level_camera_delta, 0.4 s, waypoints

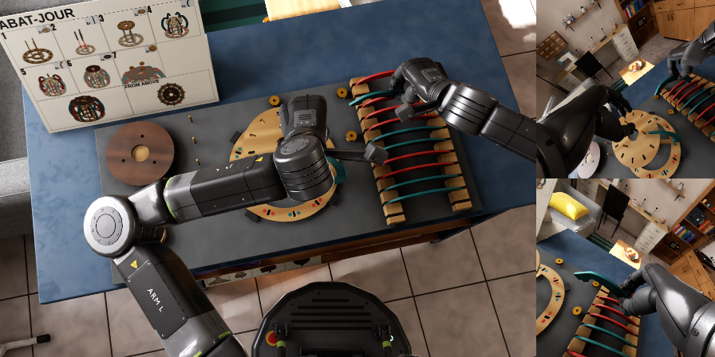R 259 962 449, -17 98 8, -20 -11 97, 0, tips 14 39 124, 24 53 125, 6 54 125, -10 41 56, -22 41 51. L 79 848 324, 13 99 11, 4 10 -99, 20, tips 15 -30 124, 23 -64 125, 6 -64 125, -10 -40 66, -21 -39 59. Base. Camera 1165, -1 96 27, 100 1 0

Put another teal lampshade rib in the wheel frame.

R466465418484499551500t502516494i498492497m500494497r500501500l500500500 L573486515509479457500t500500500i500501500m500500500r500500501l499500500 B500500500
